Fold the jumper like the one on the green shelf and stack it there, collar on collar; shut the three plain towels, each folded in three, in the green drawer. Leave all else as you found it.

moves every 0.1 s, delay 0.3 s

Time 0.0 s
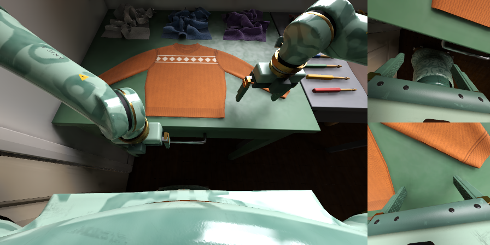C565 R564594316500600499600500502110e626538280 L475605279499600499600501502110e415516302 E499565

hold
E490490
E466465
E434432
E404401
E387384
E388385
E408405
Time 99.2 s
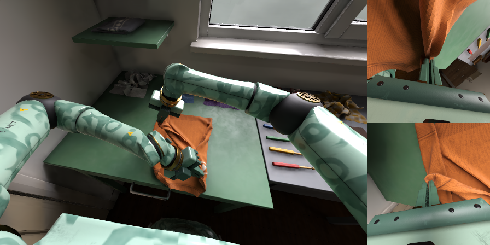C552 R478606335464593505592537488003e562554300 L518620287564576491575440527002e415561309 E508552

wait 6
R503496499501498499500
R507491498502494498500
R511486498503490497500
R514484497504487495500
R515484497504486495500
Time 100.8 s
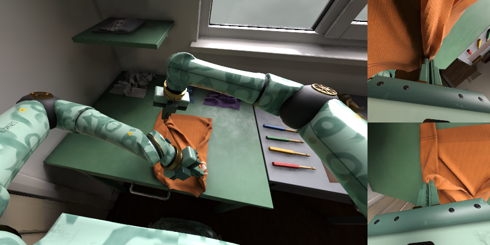C552 R486597334471596504594528517003e568547301 L518620287564576491575440527002e415561309 E508552

R516502499506487493500
R517504500506487493500
R516505501506487493500
R516506502506487494500
R516507503506487494500
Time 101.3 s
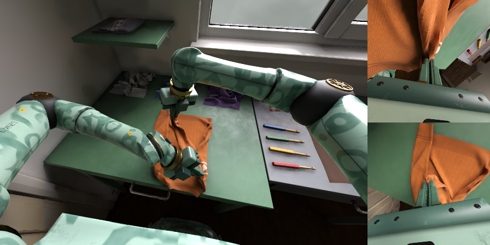C552 R495597333481598507589514543003e572546300 L518620287564576491575440527002e415560309 E508552

R516508503505487493500
R515509503503488493500
R514511504501488494500
R515514506499488495500
R516517508498488494500
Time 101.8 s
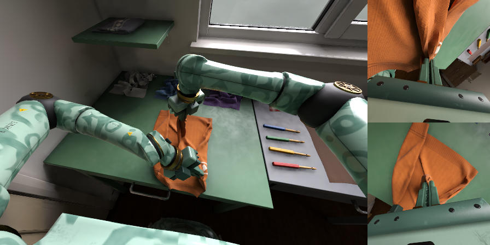C552 R503600335489599513578501563003e576547300 L518620287564576491575440527002e415561309 E508552

R515519509497488494500
R513520510497488495500
R513520511497490496500
R513518511497492497495
R512518511497494499500
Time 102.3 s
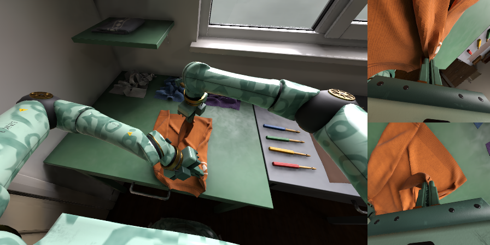C552 R511610339497600508559495580003e576553299 L518620287564576491575440527002e415561309 E508552

R511517511497495500500
R510514508497496500500
R507509506498497500500
R503504503499499500500
hold
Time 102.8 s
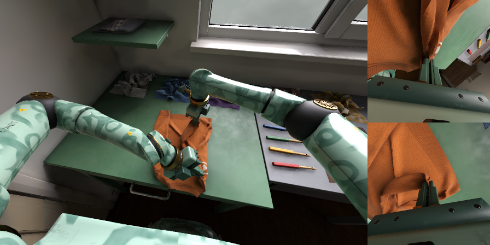C552 R517619345500600502549498587003e574557298 L518620287564576491575440527002e415561309 E508552

hold
hold
hold
R500501500500500501510 L500500499500500500510
R499502500500500501514 L500500499500500500512
R499502500500500500500
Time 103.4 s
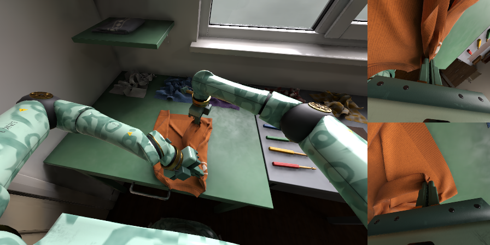C552 R519622346500600500547500588003e573559298 L518620287564576491575440527002e415561309 E508552

R500502500500500500508 L500499500500500500508
R500502499
R500502499
hold
R500500500
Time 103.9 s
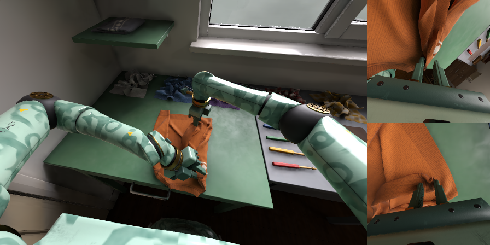C552 R519623347499600500547501588025e572559298 L518620287564576491575440527022e415561309 E508552

hold
hold
R500492500 L496494499500500500503
R500484500500500500503 L492487500500500501506
R501477500 L486481501
R502476499 L482479502500499503503e486473501
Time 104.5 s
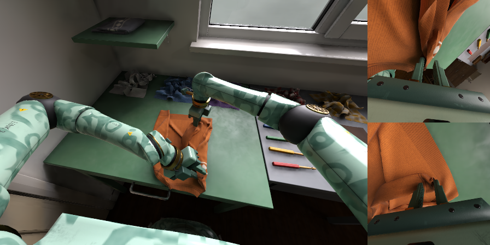C552 R519623347499600500547501588025e572560298 L518620287564576491575440527025e415560309 E508552

R504478497500501499500 L478479505501499507500e489467502
R509481494500502499503 L475481509501499511503e492463502
R513484491500503500500 L474482513501499512500
R516486488500503500500 L474483515500498513500
R517488486500503499500 L473486518500498513500
